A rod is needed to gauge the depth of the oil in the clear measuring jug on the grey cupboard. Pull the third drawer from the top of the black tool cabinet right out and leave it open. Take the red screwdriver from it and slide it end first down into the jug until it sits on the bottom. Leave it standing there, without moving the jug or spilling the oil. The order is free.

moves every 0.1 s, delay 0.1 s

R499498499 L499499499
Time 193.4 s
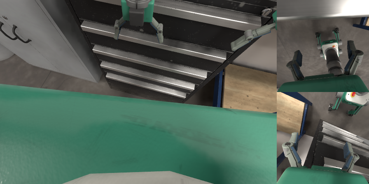C569 R583573308500600500401500512116e603453257 L501580324500600500599500489116e423491320 E506569

E498490
E492467
E485440
E482426
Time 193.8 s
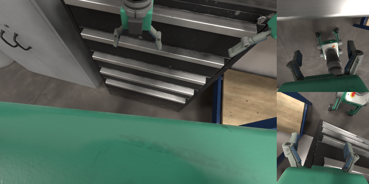C565 R582574308500600500400500510116e603454258 L499581323500600500600500490116e422492317 E506565

E484434
hold
hold
hold
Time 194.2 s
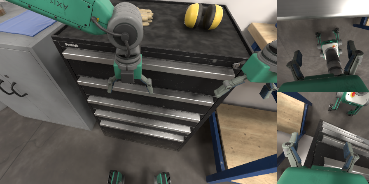C550 R577578309500600500400500503116e601459260 L493586318500600500600500497116e417497307 E502550

hold
hold
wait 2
B498501499
B490506494
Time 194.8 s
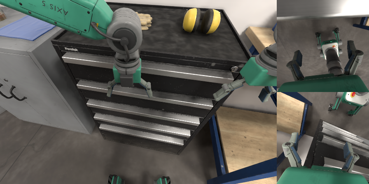C549 R576579309500600500400500503116e601459260 L493586318500600500600500497116e416497307 E502549

B479513487
B467521480
B458527475
B451532470
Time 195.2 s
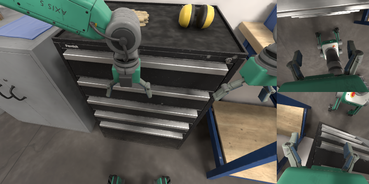C550 R575579309500600500400500503116e599459260 L492586318499600500600500497116e414497306 E502549

B448533469
B449532470
B455528472
B463523477
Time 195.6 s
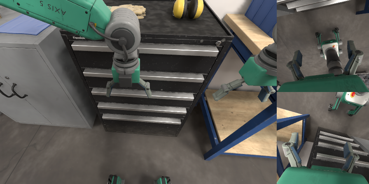C549 R576578309500600500400500503116e601459264 L492586318500600500600500497116e416497309 E502549

B473516484
B485508491
hold
hold
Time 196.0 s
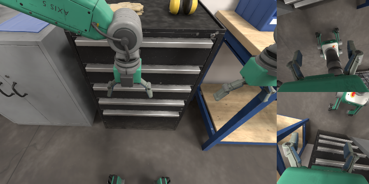C549 R577578309500600500400500503116e602459261 L494586319500600500600500497116e418497307 E502549

hold
hold
hold
hold
